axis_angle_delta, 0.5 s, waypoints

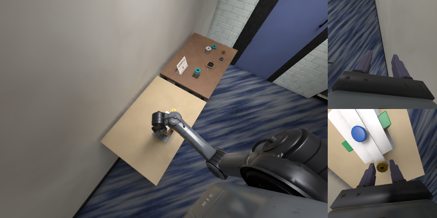R 395 -168 190, 1 -1 -100, -100 6 -1, 40. L 304 766 418, 3 65 -76, 100 -4 0, 54. Base. Head -41 65. Camera 206 -39 1020, 32 -27 -91, -65 -76 0

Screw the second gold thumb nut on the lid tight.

right position: 0.0 0.0 0.0; rotation: 0.00 0.00 1.00 66.5
left position: 0.0 0.0 0.0; rotation: -0.36 0.67 -0.65 0.1
